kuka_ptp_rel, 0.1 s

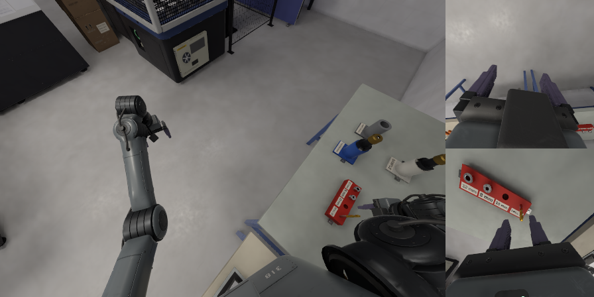R joints 26 137 -111 134 -11 -2 15, -22 -533 168, 0 0 -100, -86 51 0, 40. L joints 46 -12 -6 64 -12 -112 24, 636 86 221, 0 0 -100, 0 -100 0, 94. Torso joints 550. Camera 215 -28 801, 38 -19 -90, -45 -89 0

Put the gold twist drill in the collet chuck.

R: PTP_REL {A1 0.08, A2 -0.17, A3 -0.15, A4 -0.06, A5 0.08, A6 -0.12, A7 -0.04}
